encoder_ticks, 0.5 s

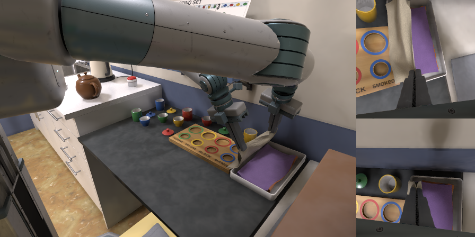R joints 78 17 -103 53 -85 50 22, 817 -96 903, 24 26 -94, 25 -95 -20, 2. L joints 72 7 -99 87 53 -61 107, 630 -135 902, 31 -28 -91, 23 -91 35, 3. Torso joints 841. Base. Camera 187 -599 1331, 36 82 -45, 91 -42 -4
2937,2236,879,2653,1076,2616,2303,2,2865,2128,923,3043,2651,1352,3266,3,841,0,0,2048

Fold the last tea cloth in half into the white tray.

2931,2243,869,2630,1056,2606,2252,4,2850,2078,927,2974,2638,1372,3287,5,840,0,0,2048
